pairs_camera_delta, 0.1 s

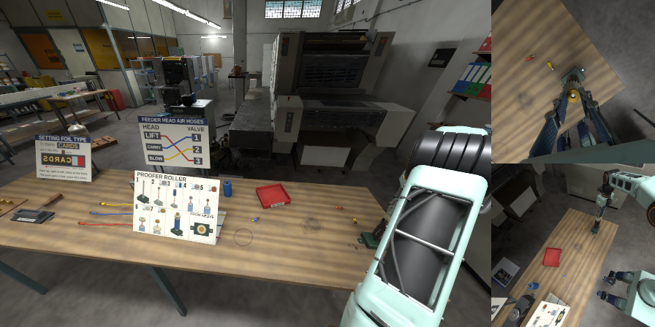R 592 186 636, 0 83 56, 85 30 -44, 28. Base. Camera 729, 0 -83 -56

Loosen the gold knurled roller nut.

position x=+0 y=+0 z=+0 rotation rx=+0.0 ry=-5.0 rz=-3.4 grip=-28 | base forward=+0 left=+0 turn_left=+0.0
